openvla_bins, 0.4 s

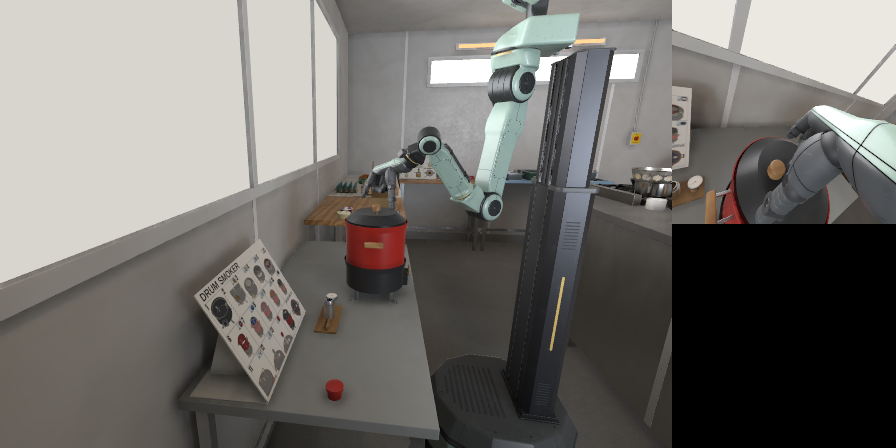R 145 -86 1190, -24 94 24, -63 -34 70, 83, tips 19 -13 147, 20 125 148, 8 52 90, -13 48 80. Base. Camera 597, 0 -97 -25

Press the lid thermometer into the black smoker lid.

96 140 109 131 110 130 143 128 137 129 127 114 130 128 128 128 128 128 128 128 128 128
